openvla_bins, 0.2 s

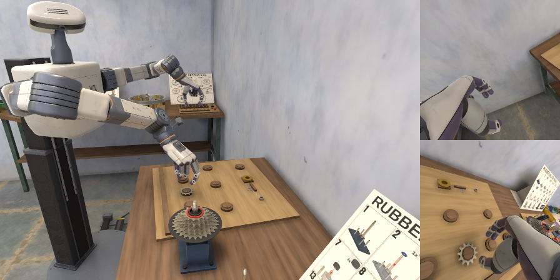R -83 132 868, 0 93 38, 86 19 -48, 43, tips 15 18 125, 23 75 126, 6 76 125, -10 40 66, -21 39 59. L -88 -194 1295, 1 94 35, -95 12 -29, 55, tips 15 -12 124, 24 -82 125, 7 -82 125, -10 -40 66, -21 -39 59. Base. Camera 526, 0 -93 -36

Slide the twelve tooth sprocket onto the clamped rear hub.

126 139 145 124 128 130 115 128 128 128 128 128 128 128 128 128 128 128 128 128 128 128 128 128 128 128 128 128 148 128 128 128 128 128 128 128 128 128 128 128 128 128 128 128 128 128 128
